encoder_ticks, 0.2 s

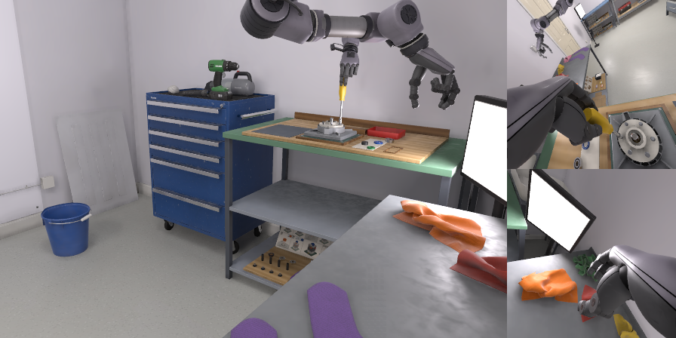R joints -21 28 114 11 -56 26, 380 -400 1120, 0 0 -100, 98 -18 0, 53, tips 15 13 124, 24 81 125, 5 81 126, -11 40 66, -27 38 59. L joints 29 23 61 52 -112 -114, 454 383 1108, -5 1 -100, 35 93 -1, 21, tips 15 -25 124, 22 -61 126, 5 -62 125, -12 -43 55, -28 -40 51. Torso joints 795. Base. Camera -215 -1330 1243, 15 95 -29, 99 -15 1
1804,2367,3350,2171,1407,2343,53,15,13,124,24,81,125,5,81,126,-11,40,66,-27,38,59,2380,2304,2738,2642,775,753,21,15,-25,124,22,-61,126,5,-62,125,-12,-43,55,-28,-40,51,795,0,0,2048

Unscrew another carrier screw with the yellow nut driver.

1804,2368,3350,2171,1407,2343,53,15,12,124,24,81,125,5,81,126,-11,40,66,-27,38,59,2377,2304,2732,2644,786,758,6,20,-63,108,20,-42,117,5,-41,113,-12,-43,55,-27,-40,51,795,0,0,2048
